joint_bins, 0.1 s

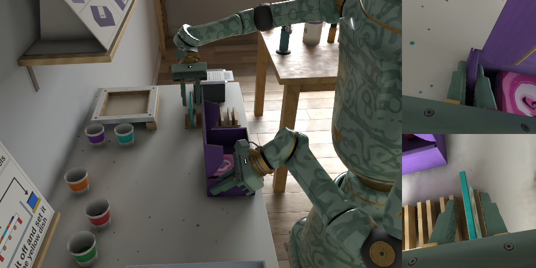R joints 73 43 -68 77 135 -83 -46, 565 -174 877, -3 69 -73, 100 3 -1, 32. L joints 35 39 -60 126 20 -95 98, 499 160 832, 81 0 -59, 1 -100 1, 9. Torso joints 272. Base. Camera 509 770 1456, 3 -80 -60, -100 0 -4

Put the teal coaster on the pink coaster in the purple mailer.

128 128 128 129 127 128 128 66 128 128 128 128 128 128 128 17 128 128 128 128
